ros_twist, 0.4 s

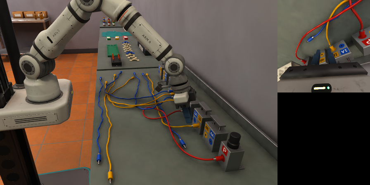R 648 -327 939, 28 -18 -94, 53 85 0, 24. Base. Camera 303 -938 1377, 20 88 -44, 98 -22 1

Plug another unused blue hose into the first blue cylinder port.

twist: {linear: {x: -0.027, y: -0.031, z: -0.003}, angular: {x: 0.00, y: 0.00, z: -0.73}}
gripper: {position: 0.024}
cmd_vel: {linear: {x: 0.000, y: 0.000}, angular: {z: 0.000}}
